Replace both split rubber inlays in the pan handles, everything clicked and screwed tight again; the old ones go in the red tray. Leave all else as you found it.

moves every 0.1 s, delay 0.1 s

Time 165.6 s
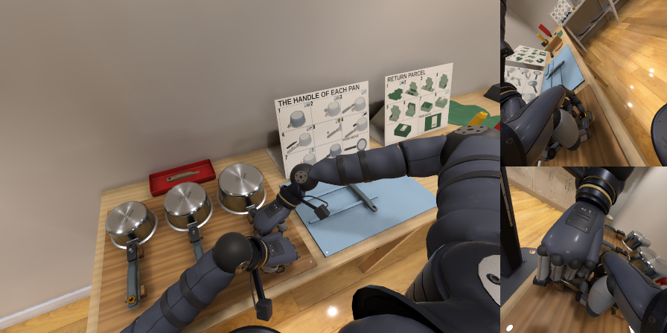C546 R514647312502597476408493463000t519537602i519557606m507543571r490541563l479539557e602566320 L521647298504600508408507463005t517468606i518440609m507457569r491460562l479460556e437631244 E477546

L500494501t502487492i503514491m500500497l500500498
L500494501t501491495i502510494m500500497r499499497l500499498
Lt501492495i502509495m500500497r499499497l500499498
Lt500492495l500499498
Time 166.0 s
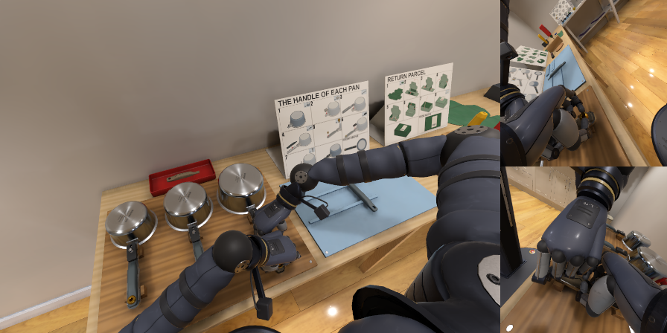C546 R514647312502597475408493463000t519537602i519557606m507543571r490541563l479539557e602566320 L521645298504600508408507463005t518468607i519440608m507457566r490460559l479460553e437630245 E477546

L500504501m500499498r500499499
L500507501
Lt501491495i501510494m500499499r500498499l500499499
Lt501492495i501509494
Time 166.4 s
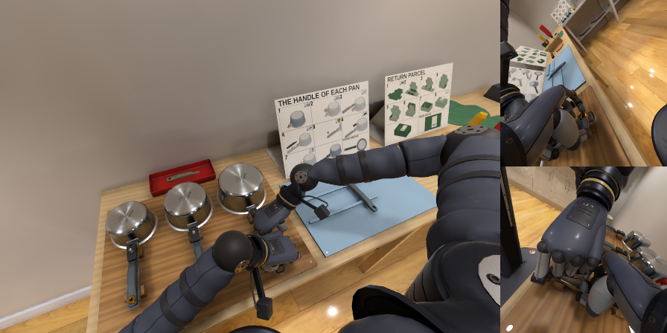C546 R514647312502597475408493463000t519537602i519557606m507543571r490541563l479539557e602566320 L521646298504600508408507463005t517468607i519440608m507456563r490459557l478459551e437631245 E477546

Lt501490494i501512493
Lt501488493i502514492
R502509499 Lt501490495i502511494
R501504500 L500502501t500496498i501504498
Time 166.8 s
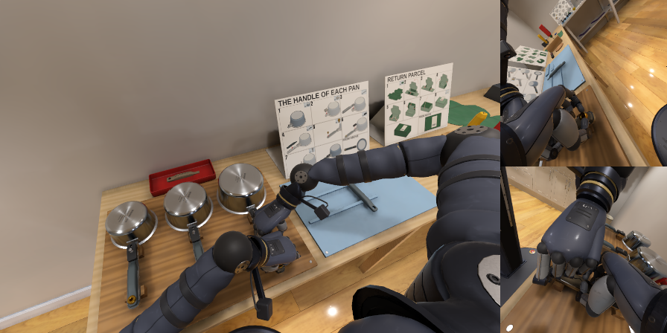C546 R515647312502597475408493463000t519537602i519557606m507543571r490541563l479539557e602566320 L521646298505600508408507463006t517468607i518440608m507455563r490457556l478458551e437631245 E477546

R501498501 Lt500501500i501499500
R500493501 L500501501502500501500t500502500i500498500
R500490501e501493500 L500500501504499502500t500504500i500497500
R500492500t500499502i500503502m500500502r500500502l500500502 L500498500505499502500t500503500i500496500m500500501r500500501l500500501
